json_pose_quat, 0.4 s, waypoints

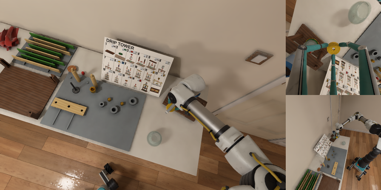R 192 -725 179, 1 0 -100, 85 53 1, 43, tips 0 -27 198, 24 14 199, -25 14 199. Base. Camera 171 -365 1001, 20 -33 -92, -68 -72 10
{"arm": {"position": [0.192, -0.725, 0.179], "rotation": [0.005, 0.484, 0.875, 0.004], "gripper": 0.043, "thumb": [0.000, -0.027, 0.198], "index": [0.024, 0.014, 0.199], "middle": [-0.025, 0.014, 0.199]}, "base": [0.000, 0.000, 0.000]}

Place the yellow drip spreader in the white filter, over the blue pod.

{"arm": {"position": [0.177, -0.792, 0.270], "rotation": [0.006, 0.554, 0.833, 0.006], "gripper": 0.028, "thumb": [0.000, -0.015, 0.195], "index": [0.009, 0.005, 0.194], "middle": [-0.007, 0.005, 0.194]}}
